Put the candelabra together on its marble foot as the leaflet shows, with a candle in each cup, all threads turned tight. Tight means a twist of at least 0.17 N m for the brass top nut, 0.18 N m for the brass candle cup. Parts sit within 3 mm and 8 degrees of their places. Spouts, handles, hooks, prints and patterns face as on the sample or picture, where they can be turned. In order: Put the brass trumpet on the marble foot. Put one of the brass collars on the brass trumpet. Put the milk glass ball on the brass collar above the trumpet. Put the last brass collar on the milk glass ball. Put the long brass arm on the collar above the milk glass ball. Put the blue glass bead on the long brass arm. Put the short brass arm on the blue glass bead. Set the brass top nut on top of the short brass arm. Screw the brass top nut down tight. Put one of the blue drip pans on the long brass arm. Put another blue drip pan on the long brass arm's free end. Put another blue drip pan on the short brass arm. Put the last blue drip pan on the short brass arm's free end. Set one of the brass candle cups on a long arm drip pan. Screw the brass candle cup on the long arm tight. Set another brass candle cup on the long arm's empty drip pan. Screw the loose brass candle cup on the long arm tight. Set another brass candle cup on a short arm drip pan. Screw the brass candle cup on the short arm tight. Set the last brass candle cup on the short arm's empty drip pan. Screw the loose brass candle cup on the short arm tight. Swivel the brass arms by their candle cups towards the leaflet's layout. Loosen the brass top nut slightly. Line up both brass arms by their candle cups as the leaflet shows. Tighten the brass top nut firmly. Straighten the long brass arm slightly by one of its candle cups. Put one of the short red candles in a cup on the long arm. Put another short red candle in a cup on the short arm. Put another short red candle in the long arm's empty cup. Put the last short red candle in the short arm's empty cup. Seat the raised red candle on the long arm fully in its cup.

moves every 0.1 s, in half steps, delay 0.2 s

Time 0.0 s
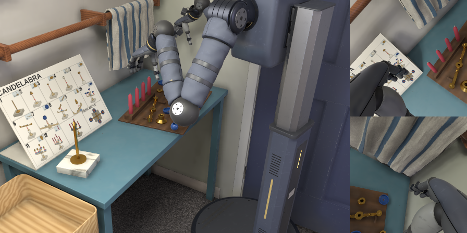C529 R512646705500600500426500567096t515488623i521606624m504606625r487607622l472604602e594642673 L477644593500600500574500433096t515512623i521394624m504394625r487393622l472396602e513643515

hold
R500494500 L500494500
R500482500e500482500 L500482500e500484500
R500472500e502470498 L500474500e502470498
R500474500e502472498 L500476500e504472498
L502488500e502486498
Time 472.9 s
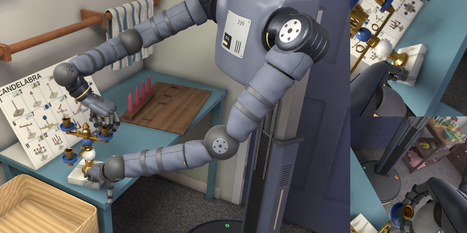C529 R448661517499600501600501499023t515527625i524565625m506564626r490540566l479539560e463608578 L447709497483598509549516414096t515512623i521394624m504393625r487393622l472396602e537637463

R498502502500574500500t501510498i499498498m499494498r500500499l500500499e513516565
R500502500500592500500t501513497i499496498m499492498r500500497l501500497
R500500500500598500500t501510498m500493498
R500500502498600500500t501512497i499495499m500493498r500500497l501501497
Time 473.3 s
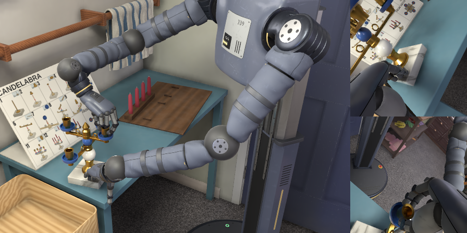C529 R448661517499600501590501456021t515528624i524565625m506564625r490540565l478539559e465611587 L447709497483598509549516414096t515512623i521394624m504393625r487393622l472396602e537637463

R500500502498600500500t501514496i499495499m500492497r500500497l501500498
R500500500500600500500t501516495i499494498m500491496l500500498
R500500500500598500500t501517495i499493498m500490496r500500497l500500498
R500500500498594500500t501519494i499492498m500489496l500500498e539524539
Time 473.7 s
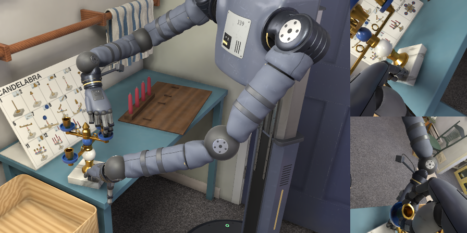C529 R448661517500600501535501406020t515529624i523564625m506564626r490540561l479540555e472615606 L447709497483598509549516415096t515512623i521394624m504393625r487393622l472396602e537637463

R500500500498580500500r500501497l500501498 Lm500501501
R500500500500564500500t502519494l500501498
R500500500500540500500m499489495r500501498l500501498
Rt503513496i499495498m499491496r500501498
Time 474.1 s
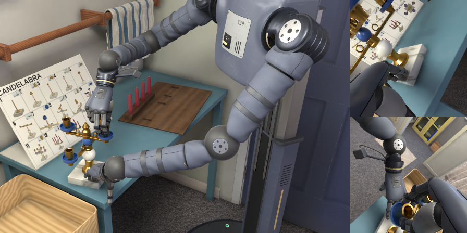C529 R448661517501600500471500404019t514529624i524564625m507564626r490540558l479540553e479619615 L447709497483598509549516415096t515512623i521394624m504393625r487393622l472396602e537637463

Rl500501499 Lm500501500
Rt504514496r499502499
Rt504516495i499494498m500490496
Rt504518495i498493498
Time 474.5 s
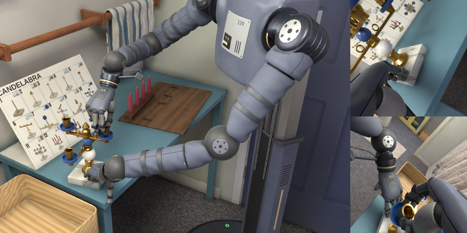C529 R448661517501600500460500408020t514529624i524564625m506564625r490541556l478541551e481621615 L447709497483598509549517414096t515512623i521394624m504394625r487393622l472396602e537637463

Rt504519494i498492498m500489495
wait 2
R498498500500510500500
R498498500500518500500
R500498502500522500500
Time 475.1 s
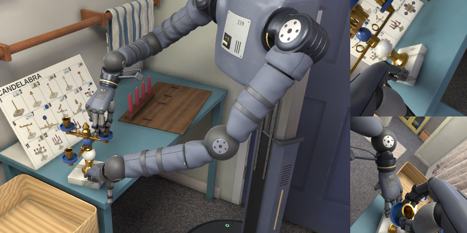C529 R448661517501600500460500408019t514529624i524564625m506563625r490543556l478542551e481621615 L447709497483598509549516414096t515512623i521394624m504393625r487393622l472396602e537637463

R500500502500520500500
R500500500502512500500
Lm500502501
hold
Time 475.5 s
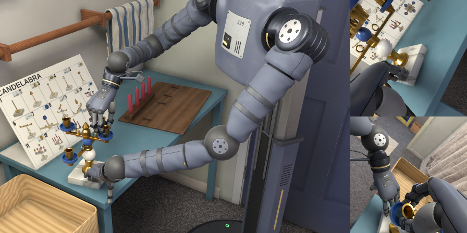C529 R448661517501600499447500415019t514529624i524564625m506563625r490543556l478542551e483624614 L447709497483598509549516414096t515512623i521394624m504393625r487393622l472396602e537637463

hold
R498498502500528500500
R498498502500554500500
R500500500500562500500
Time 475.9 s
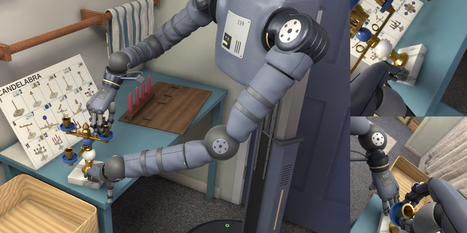C529 R448661517501600500444501417019t514529624i524564625m506563625r490543556l478542551e483624614 L447709497483598509549517414096t515512623i521394624m504394625r487393622l472396602e537637463

R500500500500558500500
R498498502500536500500
Rt507519495
R500498500
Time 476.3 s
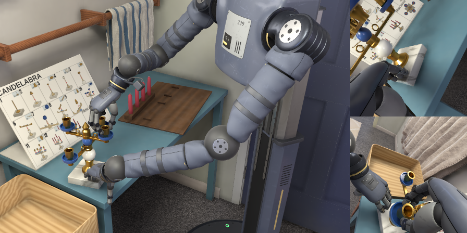C529 R448661517501600499414500448019t512530624i524564625m507563625r490543556l478542551e487631607 L447709497483598509549517414096t515512623i521394624m504393625r487393622l472396602e537637463

hold
R500498500500502500500
R500500500500510500500t508519494
R500500500500518500500 Lm500501500
R500500500500522500500
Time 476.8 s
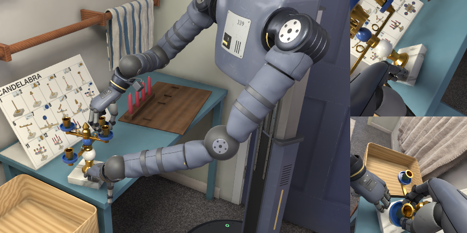C529 R448661517501600499413500451018t512530624i524564625m507563625r490543556l478542551e488632606 L447709497483598509549517414096t515512623i521394624m504394625r487393622l472396602e537637463

R500500500502520500500
R500498500502512500500t509519494
hold
hold
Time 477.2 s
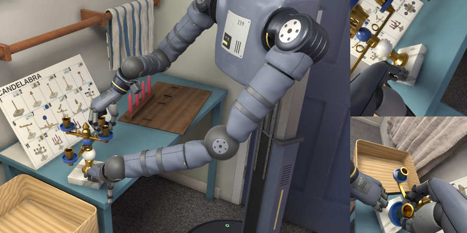C529 R448661517501600500407501463018t512530624i524564625m507563625r490543556l478542551e489634603 L447709497483598509549516414096t515512623i521394624m504393625r487393622l472396602e537637463

R500500500500510500500t510519494
R500500500500520500500
R500498498500522500500
R500500498500520500500
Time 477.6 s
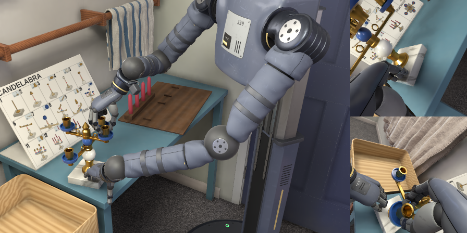C529 R448661517501600500405501469018t512530624i524564625m507563625r490543556l478542551e489635601 L447709497483598509549516414096t515512623i521394624m504394625r487393622l472396602e537637463

R500500500500514500500 Lm500502501
Rt511519494
hold
hold
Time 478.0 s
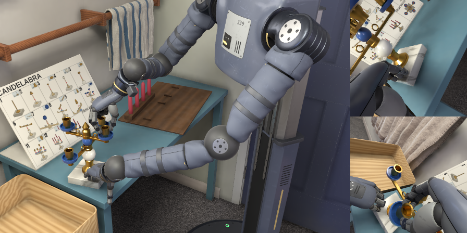C529 R448661517501600500402501480018t512530624i524564625m507563625r490543556l478542551e491637598 L447709497483598509549516414096t515512623i521394624m504394625r487393622l472396602e537637463

R500498498500510500500
R500498498500520500500t512519493
R498500498500522500500
R500500498500520500500
R500498500500514500500
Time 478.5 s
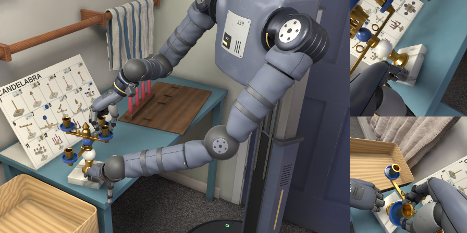C529 R448661517501600500401501487018t512530624i524564625m507563625r490543556l478542551e491638596 L447709497483598509549516414096t515512623i521394624m504394625r487393622l472396602e537637463

hold
hold
Rt506510498i499495499m499495498 Lm500501500
R500498500500500500500t499500500i500499500m500500501
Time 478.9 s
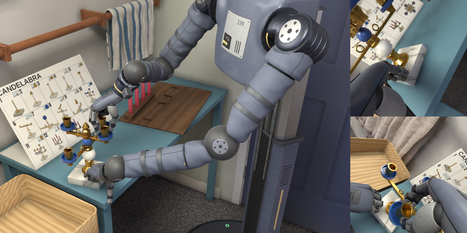C529 R448661517501600499400501496018t513530624i524564625m507563625r490543556l478542551e492639593 L447709497483598509549517414096t515512623i521394624m504394625r487393622l472396602e537637463

R500498500500498500500t500498500i500501500m500502500
R500500500500494500500t501498500i500503500m500503500
R500500500500474500500t502497500i500504500m500504500
R500500500502450500500t502496500i500505500m500505500r500499502l500499501
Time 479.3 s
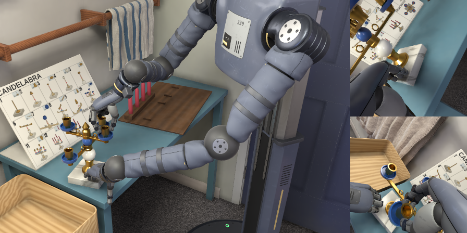C529 R448661517501600499400500494022t512528624i524566625m507564625r490543556l478542551e492639593 L447709497483598509549516414096t515512623i521394624m504393625r487393622l472396602e537637463

R498502502500428500500i500502500r501497503l500500503
R500500500500412500500t501498500i500501500r500498506l500499503
R500500502500404500500m500501500r500499504l501498506
R500500502498402498500t501499500r500500503 Lm501502501
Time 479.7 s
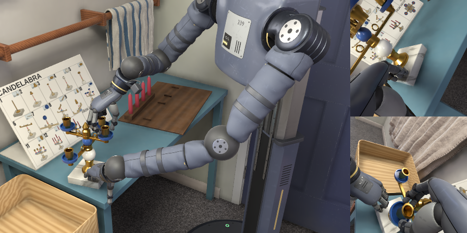C529 R448662517501600500412501452031t514524624i524570625m507570625r490540558l478541553e489635603 L447709497483598509549516414096t515512623i521394624m504393625r487393622l472396602e537637463

R498500500498402498500r500500502l500500503
R498500500498404500500r500500502l500500502
R498498500498418500500r500500502
R498498500498438500500r500500502
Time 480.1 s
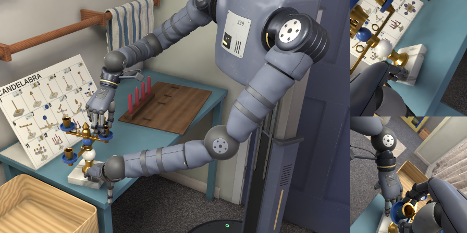C529 R448662517501600501459501409032t515523624i524570625m507570625r490540563l478539558e482622614 L447709497483598509549516415096t515512623i521394624m504394625r487393622l472396602e537637463

R500500500498466498500r500500502
hold
R500500500500498500500
Lm500502501
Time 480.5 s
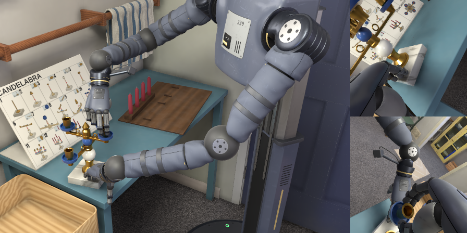C529 R448661517501600500505500400032t515523624i524570625m507570625r490540565l478539559e476617613 L447709497483598509549517415096t515512623i521394624m504394625r487393622l472396602e537637463

hold
Rt500503500i500496500m500496500
R500502498t500504500i500495500m500495500
R500504498500498500500i500495500m500495500
Rt500503500i500495500m500495500
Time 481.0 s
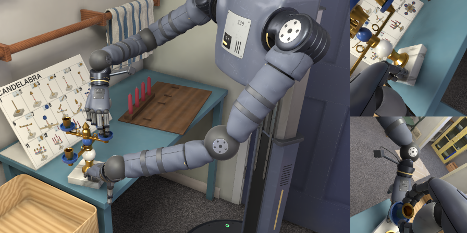C529 R448661517500600500505500400028t515525624i524568625m507568625r490540566l478539559e476617613 L447709497483598509549517415096t515512623i521394624m504394626r487393622l472396602e537637463

R500502500500498500500t500498500i500495500m500495500 Lm500501500
Rt500499500i499499500m500499500
Rt501507499i499497499m500497499r500500499
R500502502502502500500t501515497i498493498m499494497r500500497l501500497
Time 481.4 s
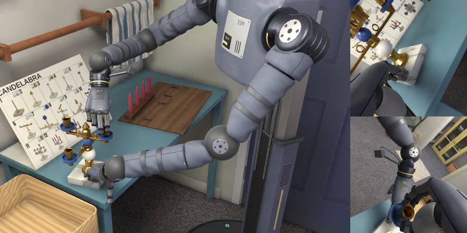C529 R448662517500600500507500400023t515526624i524563626m507564626r490540566l478539559e476617612 L447709497483598509549517415096t515512623i521394624m504394626r487393622l472396602e537637463

R500500502500506500500t502520495i499490497m499491496
R498500500500522500500r500500497
R498500500500542500500t502519494i498489496m500489495r500500497l501501498
R498500500500560500500t502516495i498491497m500490496l501501498
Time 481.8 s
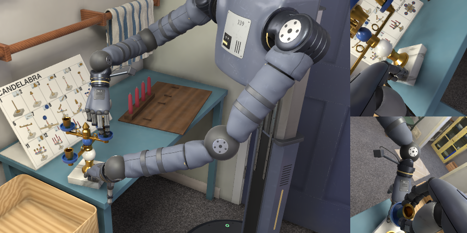C529 R448662517500600500503500400020t515528624i524563626m506563625r490540563l479539557e476617612 L447709497483598509549516415096t515512623i521394624m504393625r487393622l472396602e537637463

R498500502500572500500t503514497i498493498m500491497r500500497l500500498 Lm500502501
R496500502500566500500t507516496i499493498m499489496l500500498
R494500504500552500500t509517495i499493498m498487495r500501497l500500498
R494500504500532500500t511518495m498485494l500501498
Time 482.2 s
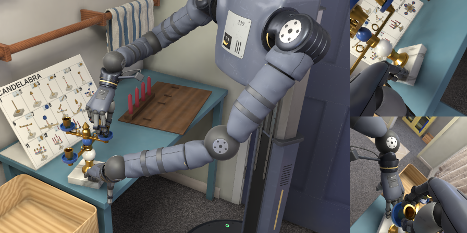C529 R449662516501600500458500409018t510529624i524560625m507565626r490540560l479540554e481621615 L447709497483598509549516415096t515512623i521394624m504393625r487393622l472396602e537637463

Rl500501498
Rt512518495i497493497r500501499 Lm500503500
hold
Rt510513497i498494498m500489496
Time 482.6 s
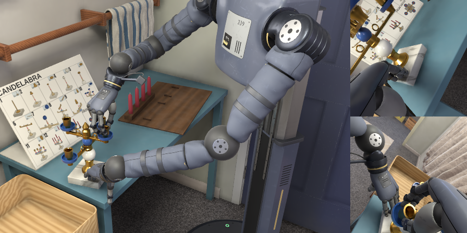C529 R449662516501600499442500418017t509530623i525559625m506565626r490541557l478541552e483624613 L447709497483598509549516415096t515512623i521394624m504393625r487393622l472396602e537637463

Rt503505500i499498500m500496499
R496498504t500499500i500501500m500501500r500499500
Rt500498500i500502500m500502500
Rt501497500i500504500m500503500 Lm501503501
Rt501496500i500504500m500504500
Rt503492500i500512500m500507499r500499502l500499501 Lm501503501
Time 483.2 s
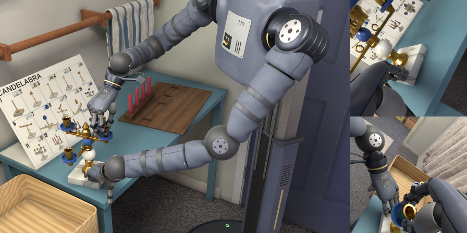C529 R449662516501600499442500418021t508528624i525561625m506567626r491541557l478541551e483624613 L447709497483598509549516414096t515512623i521394624m504393625r487393622l472396602e537637463

Rt504494500i500513499r499501505l500498505
R500500500t504496500i498508500r500500505l500499504
Rt503499501i498501501m500501500r500499504
Ri499498501r500499503l501500502
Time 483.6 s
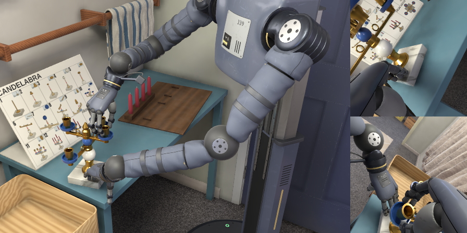C529 R448662517501600500442500419037t511521624i526573625m506573625r490540559l478540553e483624613 L447709497483598509549516414096t515512623i521394624m504394625r487393622l472396602e537637463

hold
Rt501500500r500500502l500500502
R500498500l500500502
R500496500r500501502
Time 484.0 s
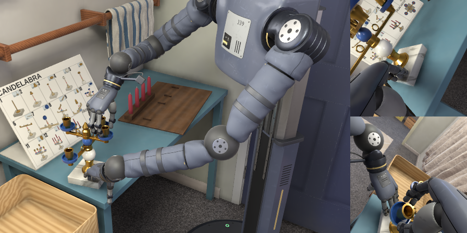C529 R448662517501600500442500419039t514520625i524574626m506574625r490539564l479539557e483624613 L447709497483598509549516415096t515512623i521394624m504394625r487393622l472396602e537637463

R500486500l500500502
R500474500
R498462498
R494458496502502500500
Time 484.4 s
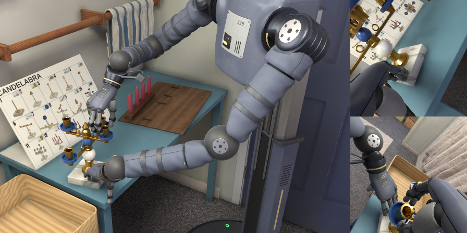C529 R448659517500600500442500419039t515520625i524574626m506574625r490540566l478539559e483624613 L447709497483598509549516415096t515512623i521394624m504394625r487393622l472396602e537637463

R477466482500514500500
R456482466500530500500 Lm500502501
R430502448500546500500
R413518433500556500500
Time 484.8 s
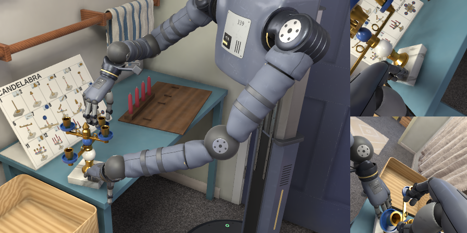C529 R446652515500600500438500421039t515520625i524574626m506574625r490540566l478539560e480622610 L447709497483598509549516415096t515512623i521394624m504394625r487393622l472396602e537637463

R415530433500554500500
R426536444502548502500
R451536466502532502500 Lm500502500
R475530484500516502500
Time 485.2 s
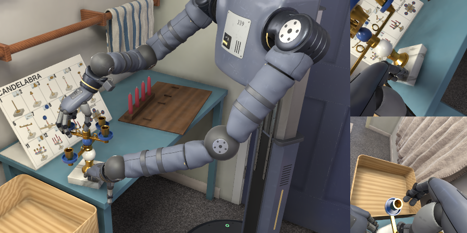C529 R429655502501600500414501450039t515520625i524574626m506574625r490540566l478539560e476626589 L447709497483598509549517415096t515512623i521394624m504394626r487393622l472396602e537637463

R490520495
hold
hold
hold
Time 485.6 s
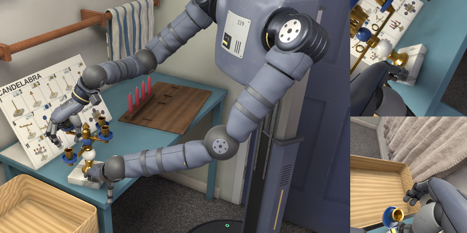C529 R422661497501600500407501464039t515520625i524574626m506574625r490540566l478539560e476627579 L447709497483598509549516414096t515512623i521394624m504394625r487393622l472396602e537637463

R500510498500502500500
R500522498 Lm500503501
R500528498
R500526500
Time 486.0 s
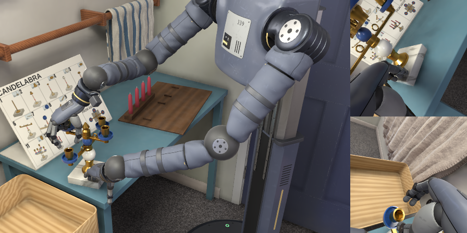C529 R422663497500600500406500465039t515520625i524574626m506574625r490540566l478539560e477627579 L447709497483598509549516415096t515512623i521394624m504393625r487393622l472396602e537637463

R500522500
R500520500
R500520500500500502500
R500516500
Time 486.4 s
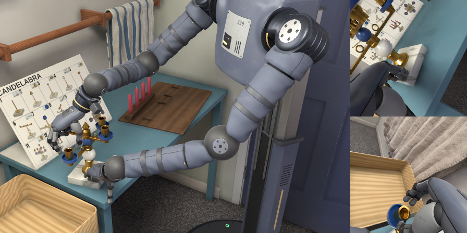C529 R422668497500600500406500465039t515520625i524574626m506574625r490540566l478539560e478629579 L447709497483598509549516414096t515512623i521394624m504394625r487393622l472396602e537637463

R500510500
hold
hold
hold
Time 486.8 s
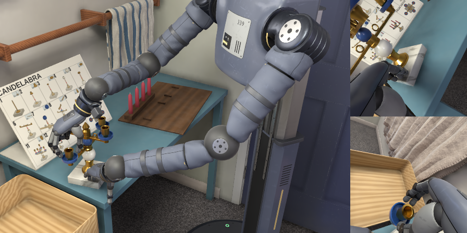C529 R422671497500600500406500465039t515520625i524574626m506574625r490540566l478539560e479630579 L447709497483598509549516414096t515512623i521394624m504394625r487393622l472396602e537637463

R500498498500498500500t500505500i500493500m500495500 L500508500
L500510500m501502501
R498500500t500505500i500493500m500495500 L502512498
R498502502500502500500t500505500i500493500m500495500
Rt500505500i500493500m500495500 L502512500m500502501
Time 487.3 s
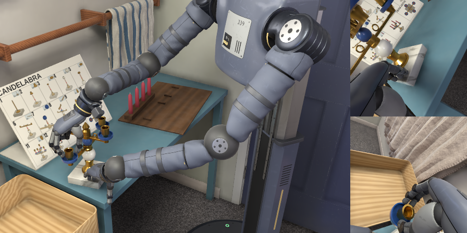C529 R422671497499600500407500464030t515524625i524567626m506570625r490540566l478539560e479630579 L447709497483598510549517415096t515512623i521394624m504394625r487393622l472396602e536637463

R498500500498502498500t500505500m500495500
Rt500500499i499499499m500495500
R498502500500498500500t500503499i499495498m500499499 L502512500
R500502500t501512497i499491498m500496498r500500498l501500499
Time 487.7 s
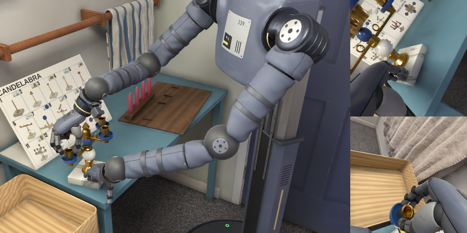C529 R422671497500600499406500465022t515527625i525563627m506565626r490540566l478539560e479630579 L447709497482598510549518415096t515512623i521394624m504394625r487393622l472396602e537637463

R502500500500496500500t502521495i498488497m500493497r500500497l501500497 Lm499502501
R502500498500496500500t503525492i497485495m499490496r500500497
R502502498500496500500r500500497l501500497e496496504
R504500498500496500500r500500497e496494506
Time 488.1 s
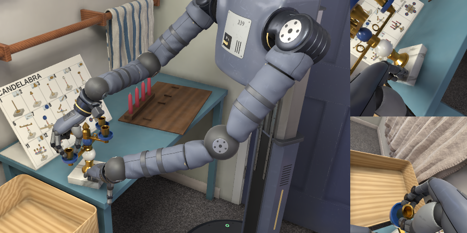C529 R422671497500600500407500463020t515529624i524563626m506564625r490540564l479539558e479630579 L447709497482598510549518415096t515512623i521394624m504394625r487393622l472396602e537637463

R504500498500496500500m500489496r500500497l500500498
R504500498500496498500i498484495r500500497l500500498
R506500498500496498500
R506500498500496500500r500501497l500501498 Lm499501501
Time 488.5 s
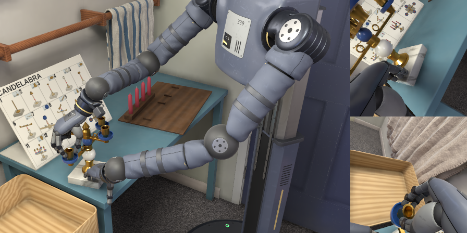C529 R423671497499600500408499461019t514529624i524563626m505564625r490540561l479540555e479629580 L447709497482598510549518415096t515512623i521394624m504394625r487393622l472396602e537637463

R506500496500496500500
hold
Rt504521493m501488495r499501498l500501498
hold
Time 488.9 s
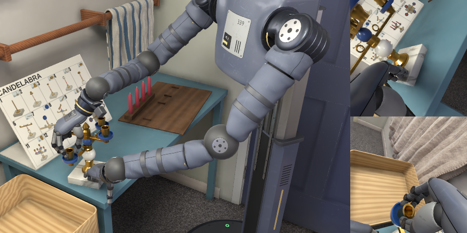C529 R423671497499600500409499458018t514530624i526561626m505565626r490541557l479541553e479629581 L447709497482598511549518415096t515512623i521394624m504394625r487393622l472396602e537637463

hold
R506500496500498498500r500502499
R506500496500496498500 Lm499500501
R508500497
R508500495500496498500
R508500495500496498500 Lm498500501
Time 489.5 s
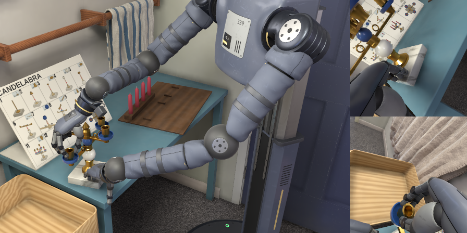C529 R423671497499600500410499457018t515530624i526562626m506565626r490543556l478541551e479629581 L447709497482598511549518415096t515512623i521394624m504394625r487393622l472396602e537637463

R510500495498496500500
R510500495498494500500i495485494m500487494
R510500495
Lm498499501
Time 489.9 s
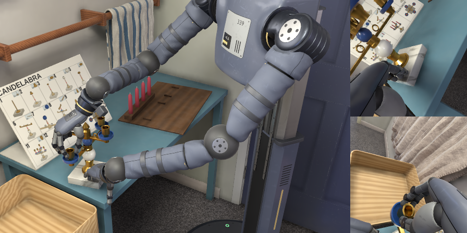C529 R424671497499600499411499455018t515531624i526562626m506566626r490543556l478541551e479629582 L447709497482598511549518414096t515512623i521394624m504394625r487393622l472396602e537637463

R508500497500498498500
hold
Rt504519494i497483494m500487495
Rt503514496i498487496m500490497
R506500496t501505499i499496499m500497499 L502510500m498498501
R504500496t500499500i499501500m500501500 L502508500
R500500498500498498500t500498500i499502500m500502500 L500506500m498498501
R498500498t500496500i499503500m501503500 L500504500
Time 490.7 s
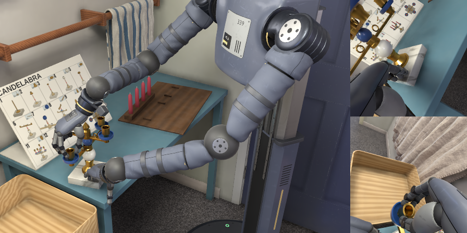C529 R424671496499600500411499454019t515531624i525563626m505567626r490543556l478541551e479629582 L447709497482598511549518414096t515512623i521394624m504394625r487393622l472396602e537637463

Rt500495500i500503500m501503500
Rt500491500i499511499m501508499r500498504l500500503
R500496500i500508499m501508499l500499503
R498490502i499504499m500503499r500498507l501498506 Lm499499499
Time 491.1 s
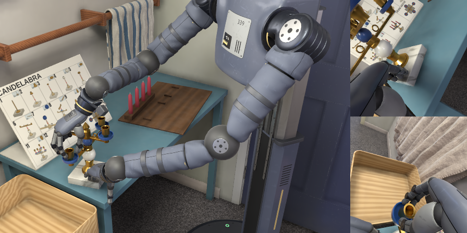C529 R424671496500600500412500453026t514528624i524567627m506571626r490543556l478541551e478629582 L447709497483598510549517414096t515512623i521394624m503394626r487393622l472396602e537637463

R498484502m500498500r500500504l500499504
R498478502t501499500i500499500m500496500r500500502l500500503
R498472500r500500502l500500502
R500472500
